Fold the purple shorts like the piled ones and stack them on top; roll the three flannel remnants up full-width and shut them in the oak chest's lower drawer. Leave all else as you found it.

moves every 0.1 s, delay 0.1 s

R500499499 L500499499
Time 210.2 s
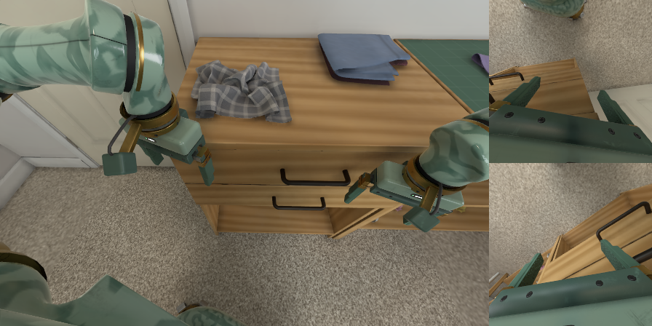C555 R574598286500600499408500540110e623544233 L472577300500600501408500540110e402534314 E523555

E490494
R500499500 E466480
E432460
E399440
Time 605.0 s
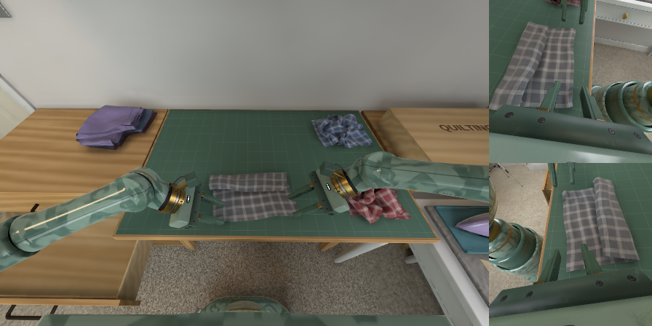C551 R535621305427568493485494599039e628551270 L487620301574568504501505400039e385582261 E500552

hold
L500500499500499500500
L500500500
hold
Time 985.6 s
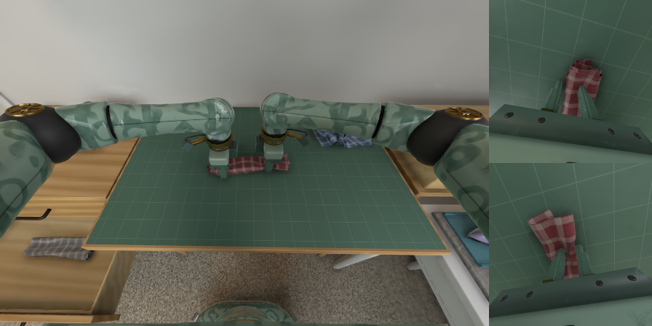C551 R521620340500600501499501400022e583551303 L486619336500600502501498600031e422549304 E500552

hold
R500504500499500500491 L500505499498500500490
hold
R500504499498500500497
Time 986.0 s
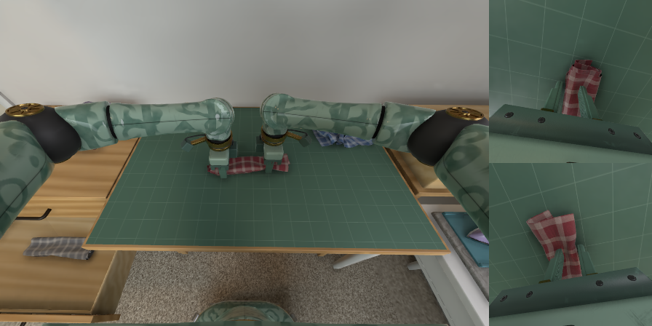C551 R521620340500600502499502400022e583551303 L486619336500600502501498600031e423549304 E500552

hold
hold
hold
hold
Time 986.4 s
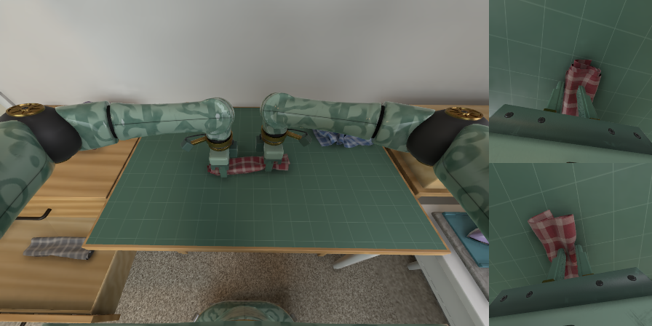C551 R521620340500600501499501400020e583551303 L486619336500600501501499600022e423549304 E500552

hold
R501504499499500500490 L499505497498500500490
R501504499499500500490
R500504499499500500490
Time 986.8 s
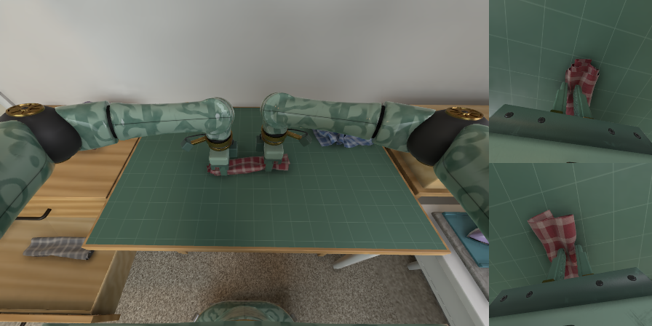C551 R521619340500600501499501400013e583551303 L486619336500600501501499600013e423549304 E500552

R501504500500500500494
R501504499500500500494 L500505498499500500494
L500505498499500500494
R501505500499500499500
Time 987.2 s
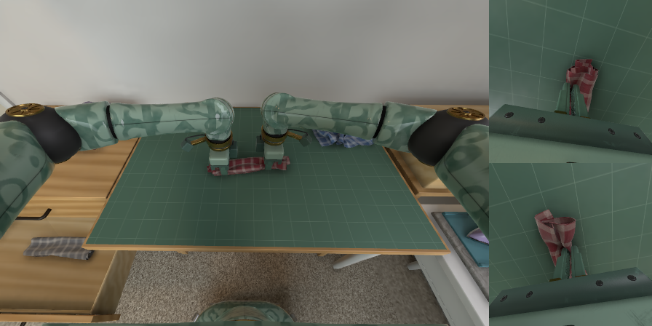C551 R521619340499600501499501400005e583551303 L486619336500600501501499600006e422550304 E500552

hold
hold
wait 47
R501492497 L499493498
R501480493 L498481496
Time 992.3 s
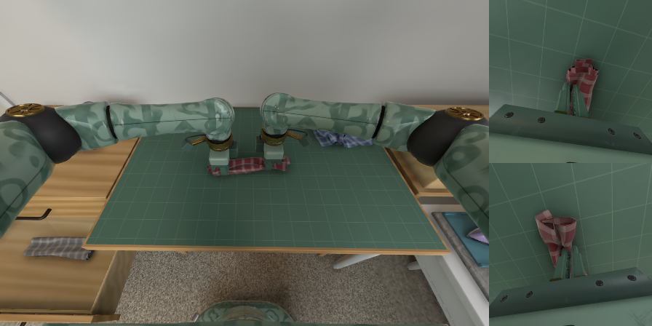C551 R521620340500600500499500400005e583551303 L486619336500600501501499600006e423550304 E500552

R501471492 L498472495
R501469489 L499470492499500501495
R500474479 L499474483
R500479469 L500478473
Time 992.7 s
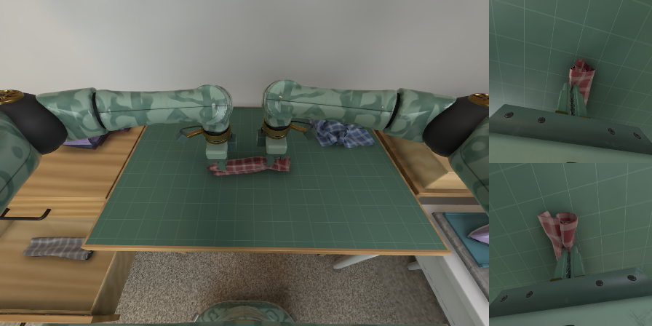C551 R521609336500600501499501400004e586544303 L486609334500600500501500600003e421543304 E500552

R500481464 L499481466500500500500
R500480463 L499481465
R500481463 L500481465
R501481463 L500481466
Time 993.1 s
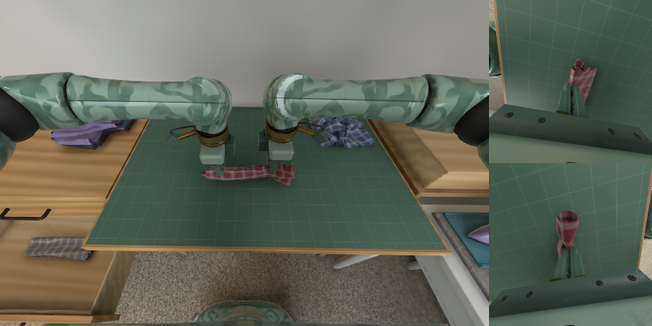C551 R521601323500600501499501400004e591537301 L486601321500600501501499600003e416536303 E500552

R500481463 L500481466
R500481463 L499481466
R500481463 L499481466
R500483466 L500482468
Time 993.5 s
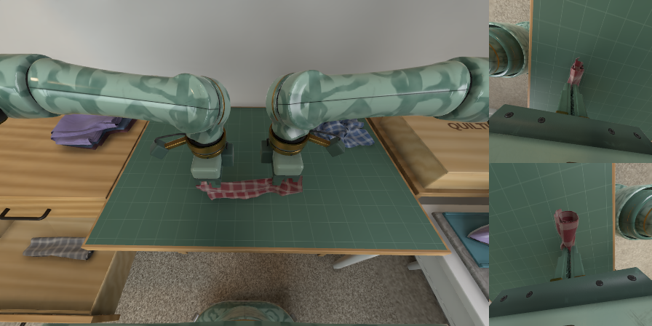C551 R521593308500600501499501400004e593529300 L486592307500600501501499600003e414528302 E500552

R500489478 L500489479
R500496491 L500496492
hold
hold
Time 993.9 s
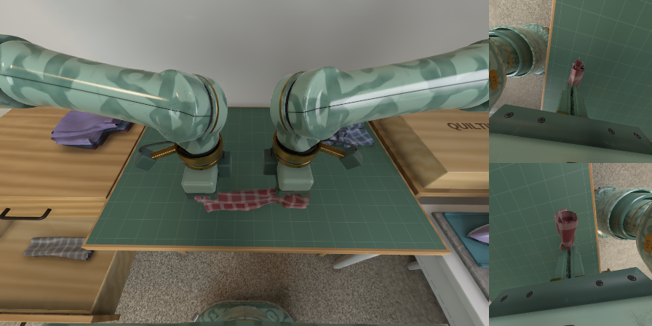C551 R521588299500600501499501400004e594524299 L485588299500600500501500600003e414523301 E500552

hold
hold
hold
hold
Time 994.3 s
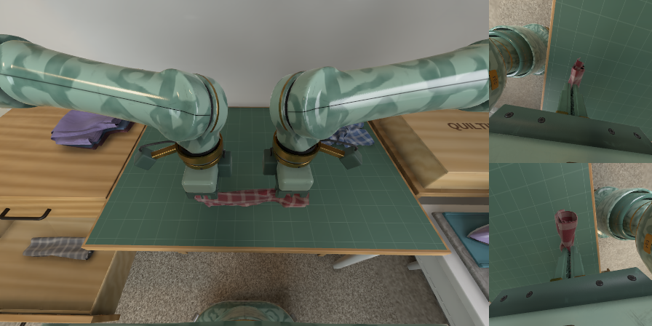C551 R521588298500600500499500400004e594524299 L486588299500600500501500600003e414523301 E500552

hold
hold
hold
hold
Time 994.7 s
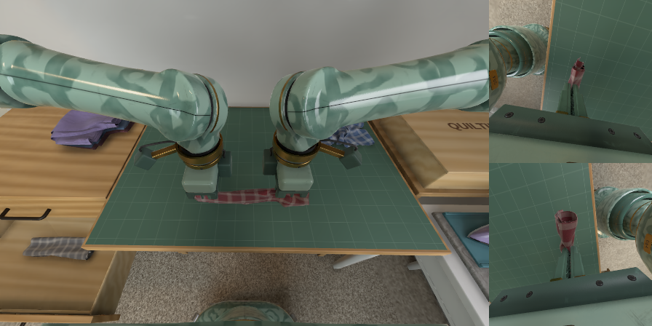C551 R521588298500600500499500400004e594524299 L486588299500600500501500600003e414523301 E500552

hold
hold
B499502500
B496508500
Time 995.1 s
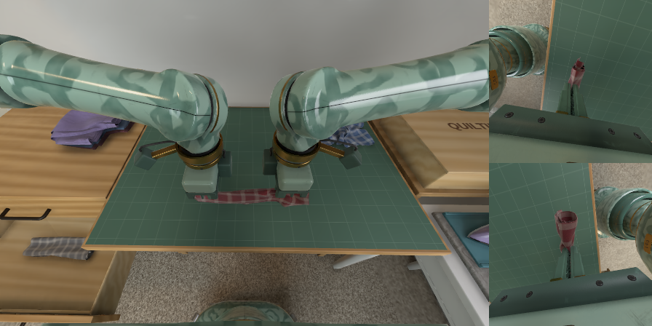C551 R521588298500600500499500400004e594524299 L486588299500600500501500600003e414523301 E500552

L499499499 B492517500
B488525500
B484532500
B482538500
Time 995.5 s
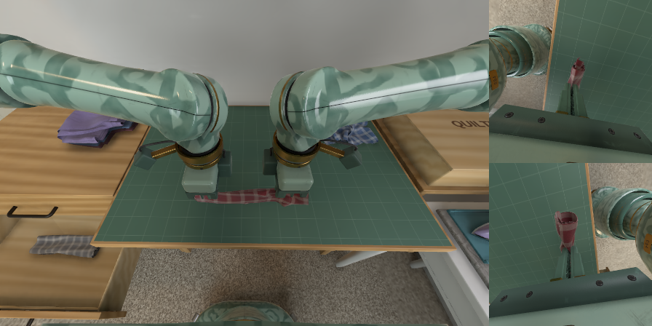C551 R521588298500600500499500400004e593524299 L485588299500600500501500600003e414523301 E500552

B480543500
B478547500
R499499499 B476548501
B476548501
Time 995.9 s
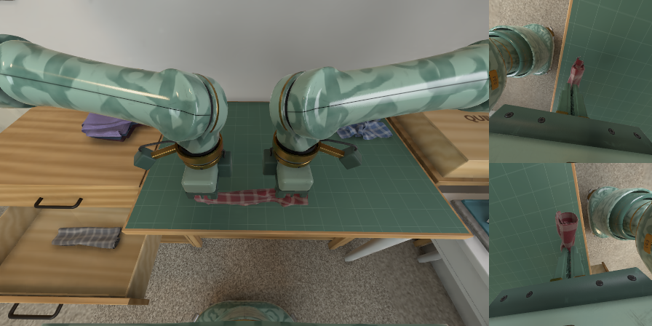C551 R521588298500600500499500400004e594524299 L485588299500600500501500600003e414523301 E500552

B477547500
B479544500
B481539500
B484534500
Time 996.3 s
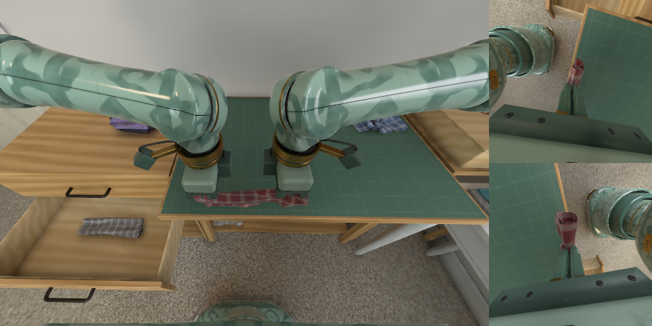C551 R521588298500600500499500400004e594524299 L486588299500600500501500600003e414523301 E500552

B487528500
B491520500
B494511500
B498505500
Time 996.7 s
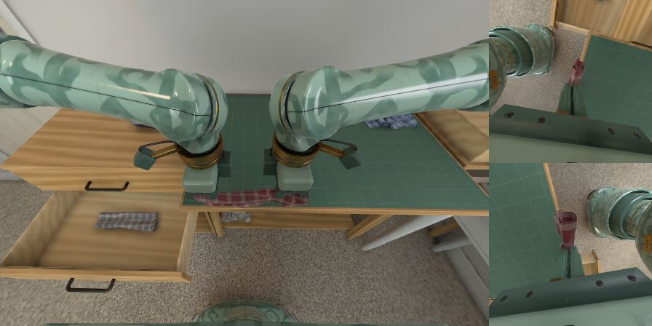C551 R521588298500600500499500400004e594524299 L486588299500600500501500600003e414523301 E500552

B500506500
B501512500
B500520500
B500527500
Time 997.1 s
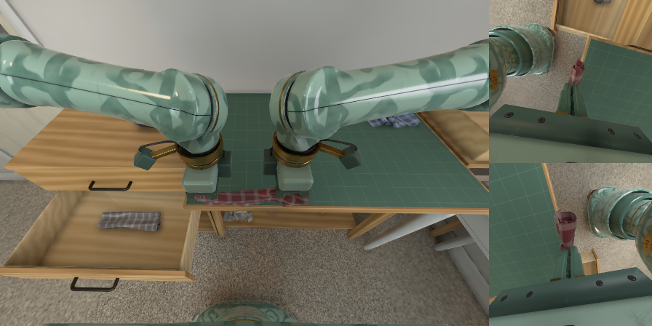C551 R521588298500600500499500400004e593524299 L485588299499600500501500600003e413523301 E500552

B500534500
B500541500
B500546500
B500551500
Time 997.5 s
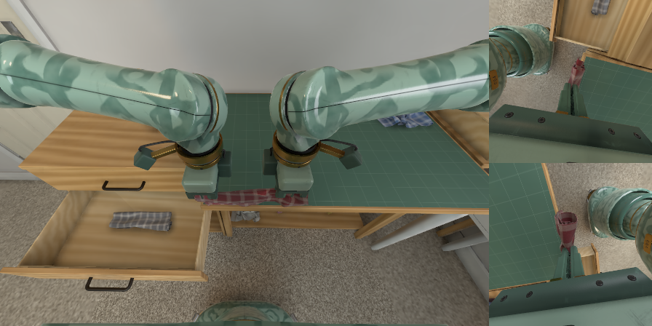C551 R521588298500600500499500400004e593524299 L485588299500600500501500600003e413523301 E500552

B500556500
B500559499
B500562499
B500565500
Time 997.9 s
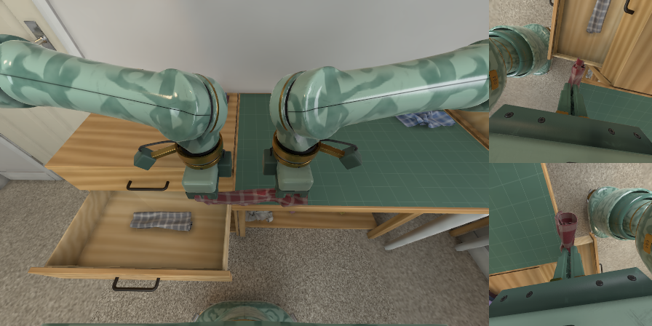C551 R521588298500600500499500400004e594524299 L485588299500600500501500600003e414523301 E500552

B500567500
B500567500
B500567500
B500566500
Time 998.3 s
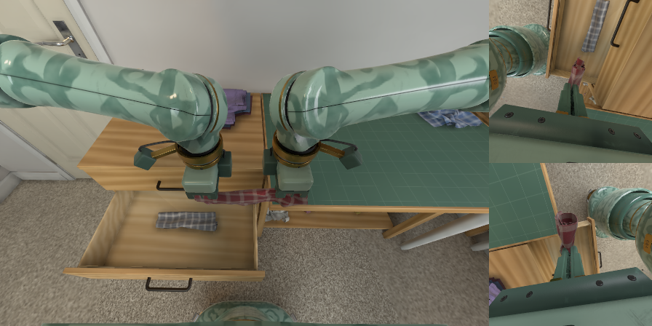C551 R521588298500600500499500400004e594524299 L486588299500600500501500600003e414523301 E500552

B500563499
B500561499
B500557500
B500553500
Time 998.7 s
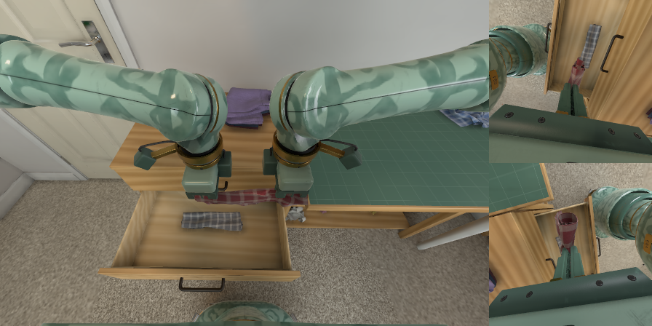C551 R521588298500600500499500400004e594524299 L486588299500600500501500600003e414523301 E500552

B500548500
B500543500
B500537500
B500530500
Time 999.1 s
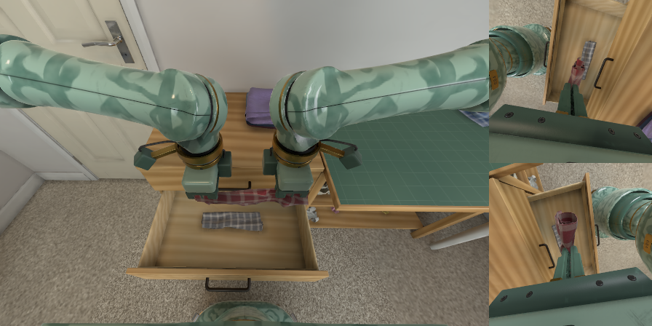C551 R521588298500600500499500400004e594524299 L486588299500600500501500600003e414523301 E500552

B500523500
B500516500
B500509500
hold
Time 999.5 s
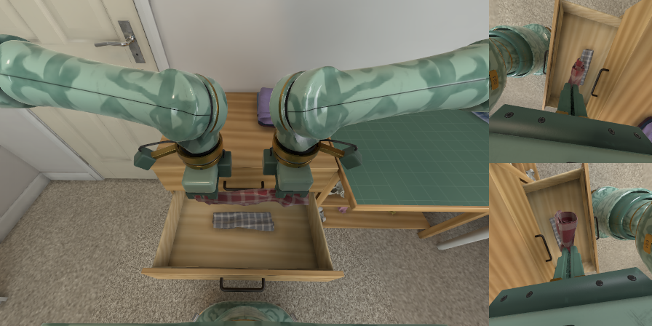C551 R521588298500600500499500400004e594524299 L486588299500600500501500600003e414523301 E500552

hold
hold
hold
hold
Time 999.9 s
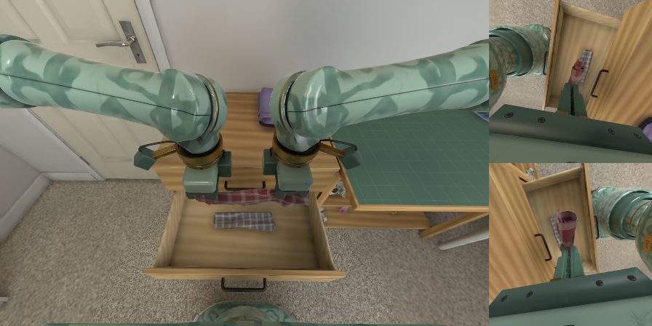C551 R521588298500600500499500400004e593524299 L485588299500600500501500600003e414523301 E500552

R500518498 L499518498
R499536497 L499536496
R499546496 L499545495
R499545496 L499545496
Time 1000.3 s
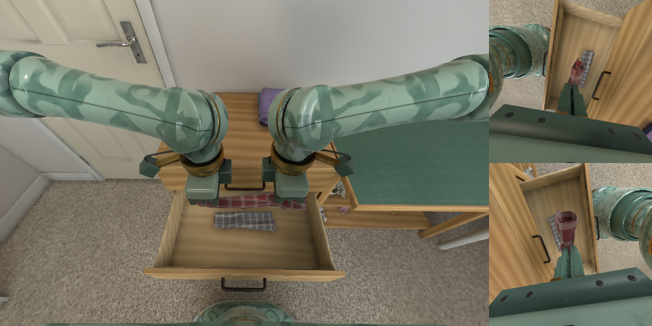C551 R521595298500600500499500400004e593529300 L485595298500600500501500600003e414528302 E500552

R499545495 L499545495
R499545496 L499545495
R499545496 L499545495500500499500
R499545496 L499545495
